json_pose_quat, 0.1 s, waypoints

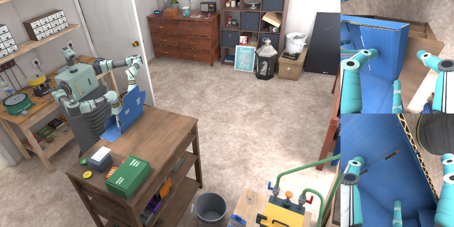R 502 -73 854, 4 0 -100, -52 85 -2, 142, tips 0 -81 147, 84 49 139, -69 41 147. L 518 107 921, 16 -34 -93, -58 73 -36, 92, tips 0 54 147, 48 -25 148, -47 -27 147. Base. Camera 1804 -1105 2053, -49 63 -60, 84 53 -13
{"right": {"position": [0.502, -0.073, 0.854], "rotation": [0.018, -0.270, 0.963, -0.003], "gripper": 0.142, "thumb": [0.000, -0.081, 0.147], "index": [0.084, 0.049, 0.139], "middle": [-0.069, 0.041, 0.147]}, "left": {"position": [0.518, 0.107, 0.921], "rotation": [0.021, -0.319, 0.929, -0.187], "gripper": 0.092, "thumb": [0.000, 0.054, 0.147], "index": [0.048, -0.025, 0.148], "middle": [-0.047, -0.027, 0.147]}, "base": [0.000, 0.000, 0.000]}

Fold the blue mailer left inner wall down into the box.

{"right": {"position": [0.502, -0.073, 0.853], "rotation": [0.016, -0.271, 0.963, -0.002], "thumb": [0.000, -0.080, 0.147], "index": [0.084, 0.048, 0.139], "middle": [-0.069, 0.040, 0.147]}, "left": {"position": [0.521, 0.109, 0.930], "rotation": [0.016, -0.322, 0.929, -0.184], "gripper": 0.088, "index": [0.046, -0.028, 0.148], "middle": [-0.044, -0.023, 0.147]}}
